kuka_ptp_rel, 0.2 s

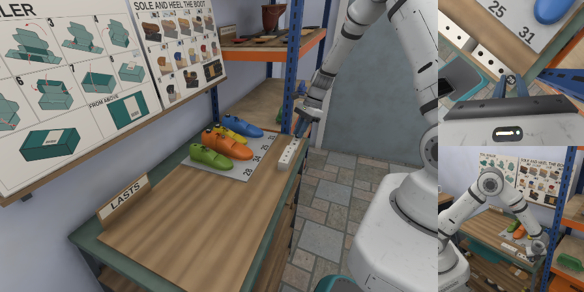R joints 39 39 108 32 40 -124, 499 -258 39, 18 29 -94, 86 -51 0, 20. Torso joints 482. Base. Camera 145 565 501, 61 -61 -51, -73 -68 -7

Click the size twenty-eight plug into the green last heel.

PTP_REL {A1 -0.19, A2 -1.59, A3 0.03, A4 -0.86, A5 1.25, A6 1.35}
GRIP(0.0)
